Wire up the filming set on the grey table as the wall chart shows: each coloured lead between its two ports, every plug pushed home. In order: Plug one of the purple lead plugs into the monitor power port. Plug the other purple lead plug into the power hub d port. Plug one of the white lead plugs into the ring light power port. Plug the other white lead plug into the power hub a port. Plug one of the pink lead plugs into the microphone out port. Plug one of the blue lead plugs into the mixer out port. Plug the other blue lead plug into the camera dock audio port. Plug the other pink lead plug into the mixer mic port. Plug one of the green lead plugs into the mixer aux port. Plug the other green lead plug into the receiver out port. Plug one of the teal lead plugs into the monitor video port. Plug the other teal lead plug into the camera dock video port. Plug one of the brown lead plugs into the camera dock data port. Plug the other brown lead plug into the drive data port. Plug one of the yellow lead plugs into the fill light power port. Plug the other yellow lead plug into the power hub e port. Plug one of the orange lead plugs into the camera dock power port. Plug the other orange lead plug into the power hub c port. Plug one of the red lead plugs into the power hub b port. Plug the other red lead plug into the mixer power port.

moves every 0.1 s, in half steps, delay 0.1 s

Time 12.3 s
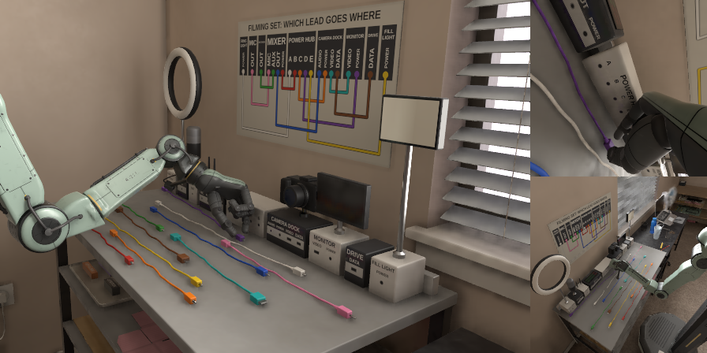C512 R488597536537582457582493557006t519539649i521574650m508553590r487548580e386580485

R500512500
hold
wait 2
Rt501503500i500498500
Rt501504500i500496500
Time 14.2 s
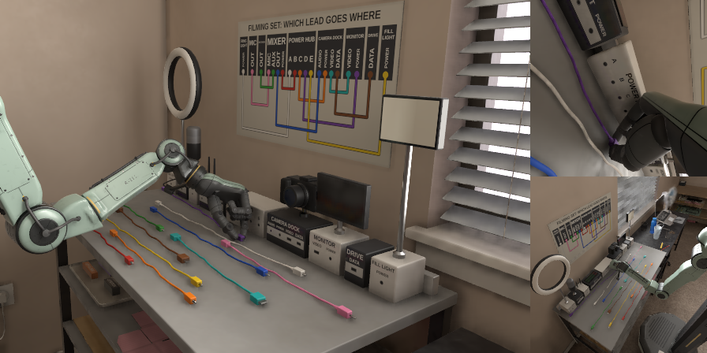C512 R488599536537582457582493557000t518543648i522569650m508552580r487549572e385581485

R501464491t502508498i501493498
R500452474t502505499i500496499m500501498r500501498
R508446456r499502499
R522448437t502506498m500501500
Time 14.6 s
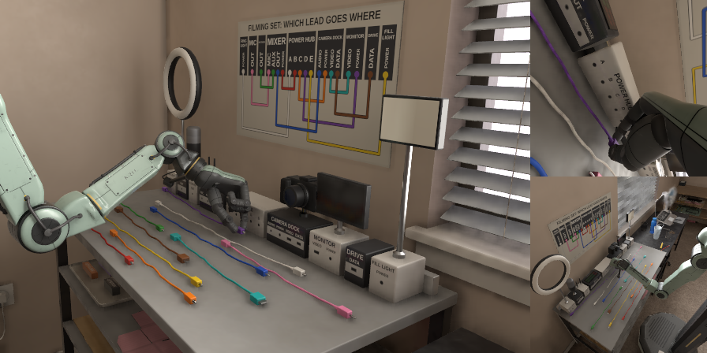C512 R487592534537582457582493557000t519542648i522570650m508553577r487550569e386580485

R543462429t502505498
R563482430t501507498i501494498
R569496434498496501500t501508498i501493498
R564500438500490500500t501509497i501491497m500501499
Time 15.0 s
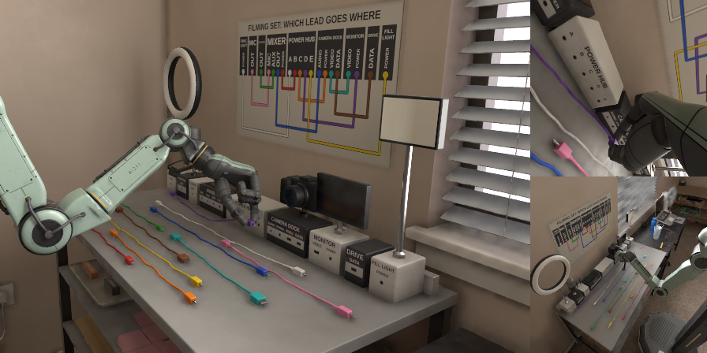C512 R496583519537582457582493557000t519542648i521570650m508553577r486552568e391580482

R550500446499482498500t502511497i502490497r500500499
R534500454499472498500t502512496i502489496
R526502462502466499500i502488496
R521502466502464499500t502513496i502487495
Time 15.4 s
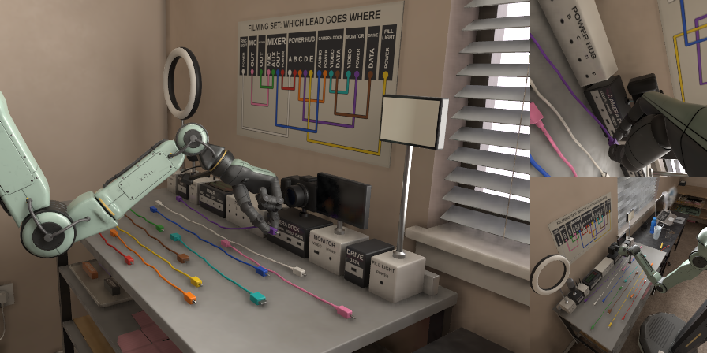C512 R508584507543582462573494568000t519543648i522570650m508554576r486552567e396579476

R519502467502464499500i502487496
R517502467502466499500
R517502467502466499500
R515502468501464502500
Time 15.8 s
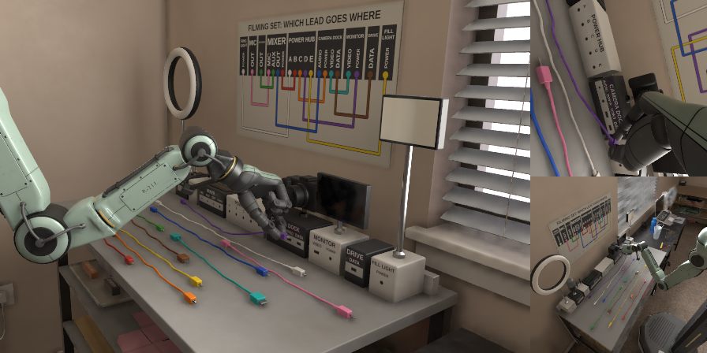C512 R513584500552582476551492586000t519543648i522570650m508554576r486552567e398579470

R515502468501464502500
R516502470502466499500
R515502468502466499500
R515502468501466502500
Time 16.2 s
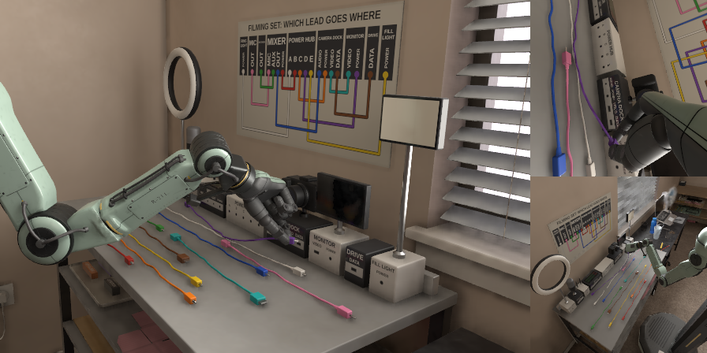C512 R517585493557582494523491597000t519543648i522569650m508554576r486552567e406576463

R513502469501466502500
R515502468501466502500
R516502470501464502500
R516502470501464502500
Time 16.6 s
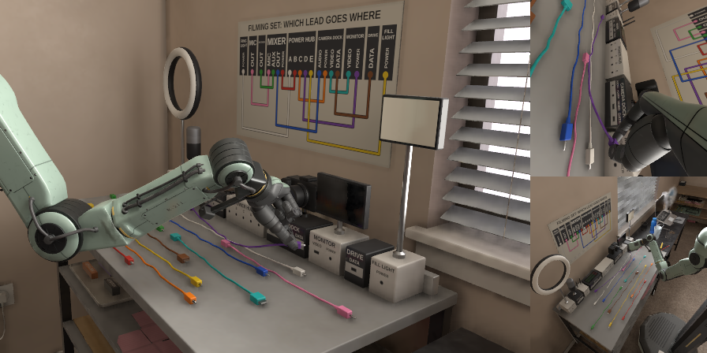C512 R519585488556582508499491600000t519543648i522569650m508554576r486552567e413572458

R519504471501466502500
R520506475501466502500
R522508480500466500500
R525510486500466500500
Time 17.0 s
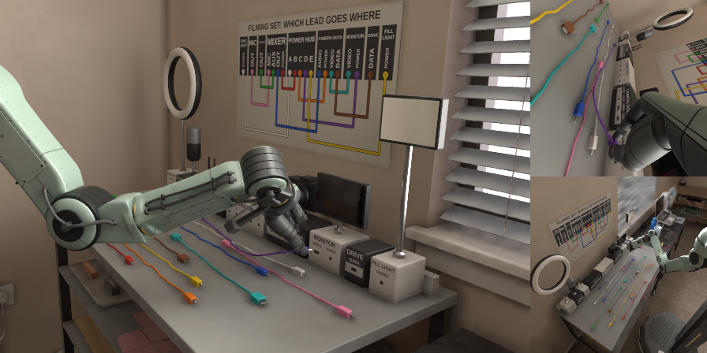C512 R523586482551583523472490596000t519543648i522570650m508554576r486552567e425563452

R525512492499468503500
R525514497499472503500
R523516504498478501500
R524518512500488500500
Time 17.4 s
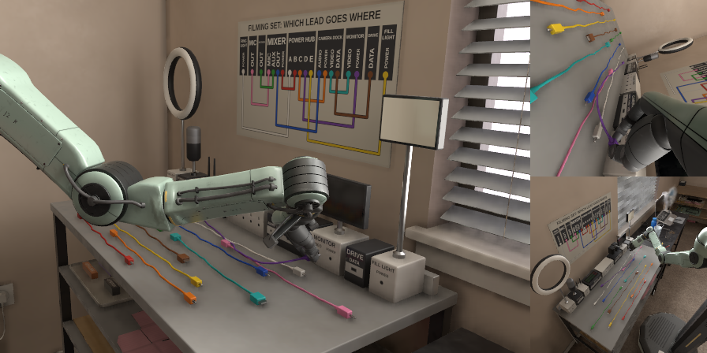C512 R528589480543583536449489586000t519543648i522570650m508554576r486552567e439550449

R521516515500496500500
R510508509
Rt501511497i501489496
Rt501507499i501493498
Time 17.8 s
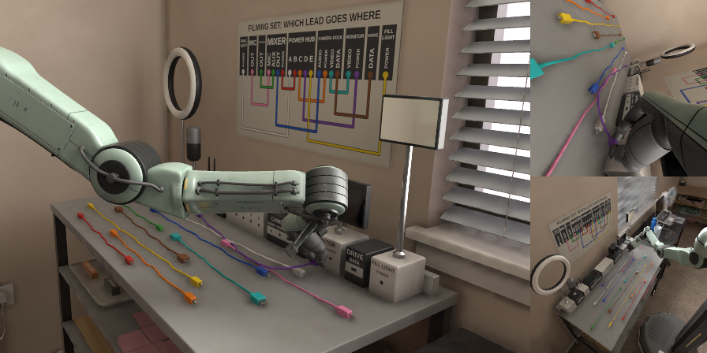C512 R532592483541583538444489582000t519543648i522570650m508554576r486552567e445542450

R500500500t501505499i501495498
Rt502506498i501494498m500499501r500500501
R503500501497498499500t501507498
R503500503497496497500
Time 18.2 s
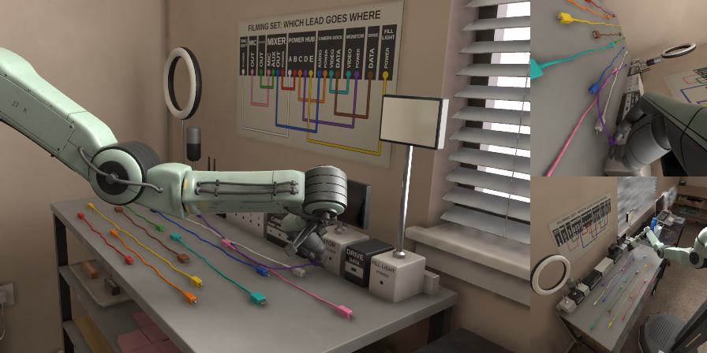C512 R532592483541583538444490583000t519542648i522570650m508554576r486552568e445542450

R501500504497496497500
R501500502495496498500
R501500502495498498500
R501500502497498497500
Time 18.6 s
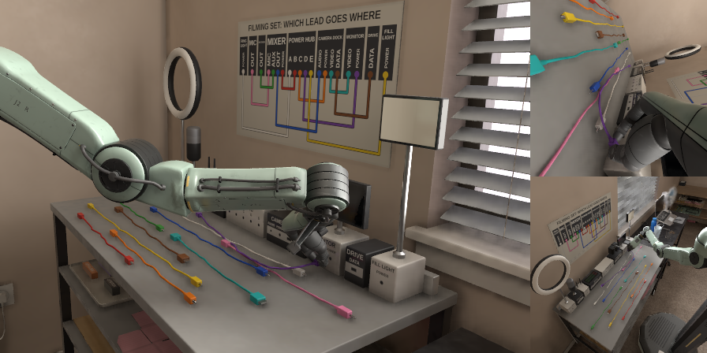C512 R533592483542583536442494581000t519542648i522570650m508553576r486552568e445541451

R501500502497496497500
R503498501497496497500
R501500504497498497500
R501500504497498497500
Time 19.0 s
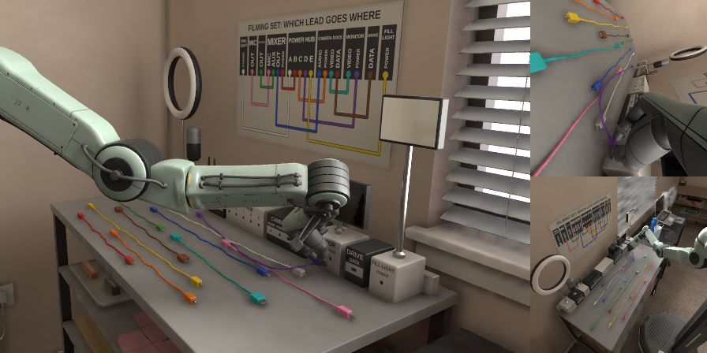C512 R533592484543583535440497580000t519542648i522570650m508553576r486552568e446541452

R504500505497498497500
R507500508
R509500507
R509500505
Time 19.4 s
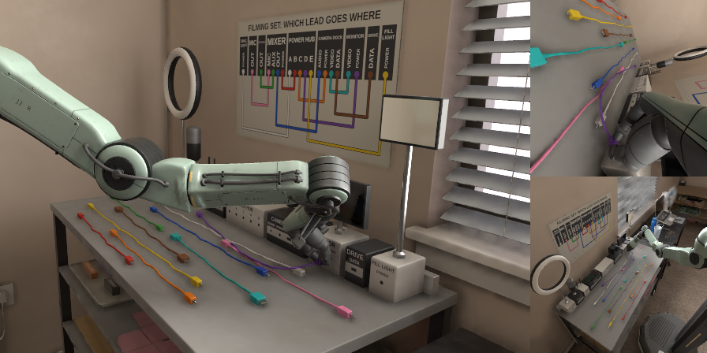C512 R534592485544583534439500579000t519542648i522570650m508553576r486552568e446540453

Rt500508498i501492498m500501499r500500499
Rt500510497i501490497
Rt501511496i502488496
Rt500513496i502487496
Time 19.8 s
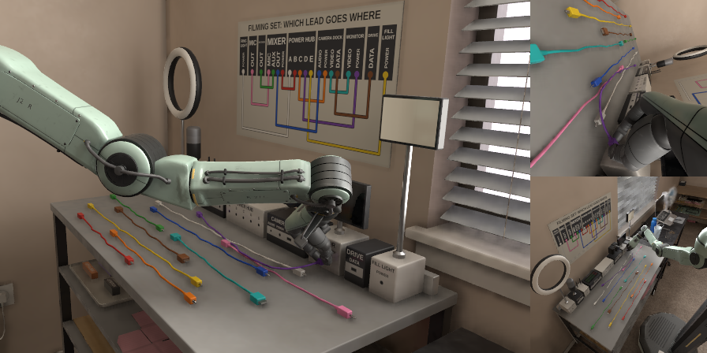C512 R535592485544583534439500579000t519543648i521570650m508554576r486552567e447539453

R503500503t501519493i503481492m500500501r500500501
R506500504t502527489i504474488
R509500505i505474488
R507500508
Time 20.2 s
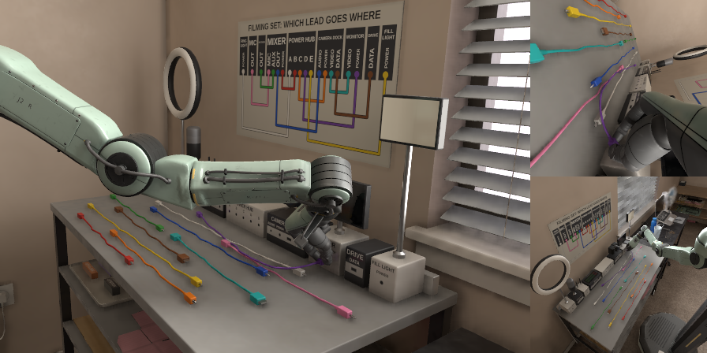C512 R535592485544583534439500579000t519543648i524569650m508554576r486552568e447539453

R506502510500502500500i499474488m500500499r500500499
R509502512t504526490
R511502513500502500500
R514502514
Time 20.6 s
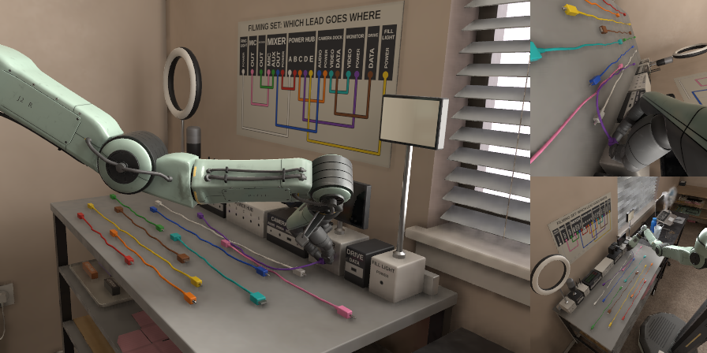C512 R536592485544583533440500580000t519544648i523568649m508554576r486552567e448538453

R513504512501502497500
hold
hold
R508502510
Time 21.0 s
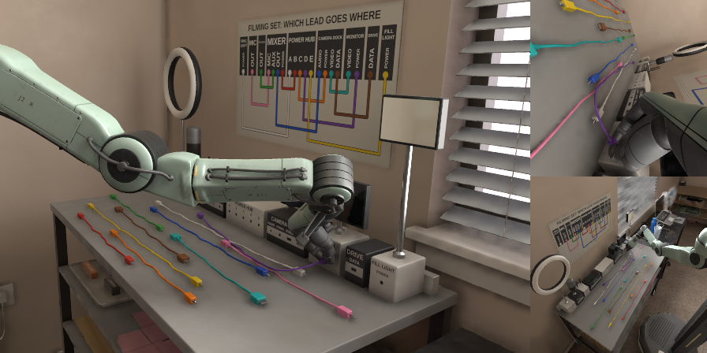C512 R537592486545583533441500581000t520543648i523569649m508554576r486552567e448538454

R507502512
hold
hold
R505502507500498500500t502525490i503477490
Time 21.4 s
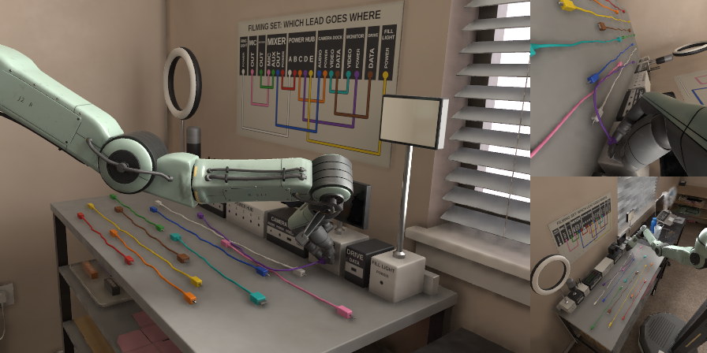C512 R537592487545583533441500581000t520543648i523568649m508554576r486552567e448538454

R501502504t501521492i502481492
R497502499502498499500t501518494i501484494
R497502497502496499500t500516495i500485495
R497500499t501514496i501487496
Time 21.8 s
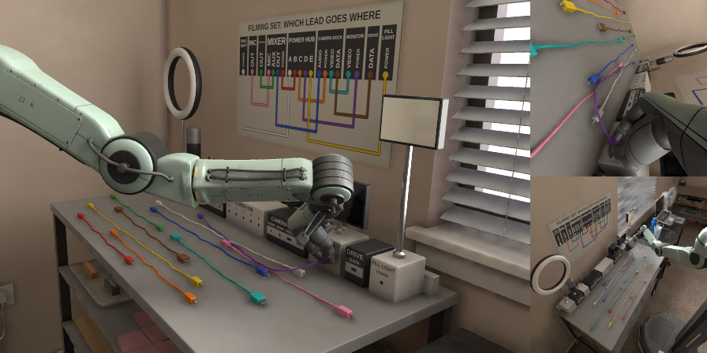C512 R536592486545583534440500580000t519543648i522569650m508554575r486552567e448538453

R497500499t502513496i502488496
Rt502509497i501492497
Rt502505499i501496499
Rt501504499i500497499m500500501r500500501
R501500502t500502500i500499500r500500501
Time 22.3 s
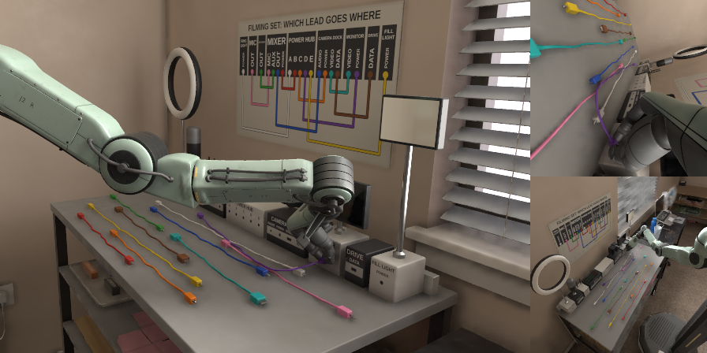C512 R536592486544583534439500579001t518542648i522570650m508554575r486552567e448538453

Rt500501500i500499500m500500499r500500499
R501498502t500500499i501500500m500500499r500500499
R500496500t500499500i500500499
R497494499i500501500
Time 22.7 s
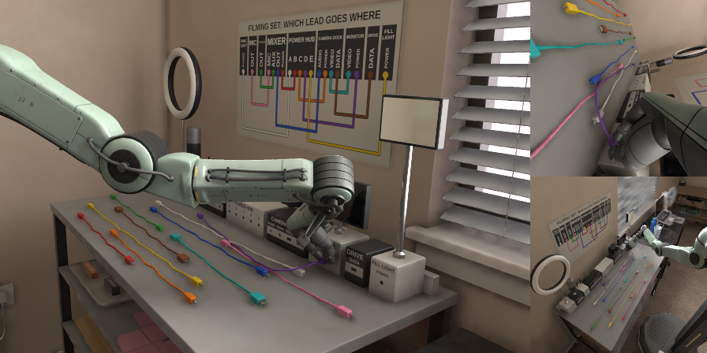C512 R536592486544583534439500579003t518541649i522571650m508554575r486552567e448538453

R494490496t500498500i499502500
R491486493
R490484491m500500504r500498504
R487484490t501500500m500498508r500499506
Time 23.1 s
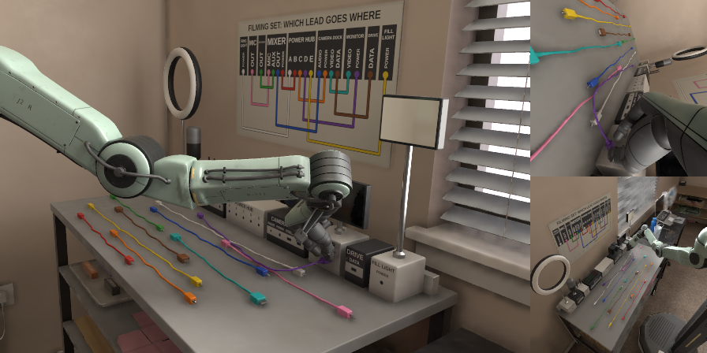C512 R535590485544583534439500579005t518539648i521573650m508554575r486551567e446540453

R486486491t501500500m500499505r500500508
R491492495m499499507r501499507
Rm499501505r501499506
R500500500r500498504
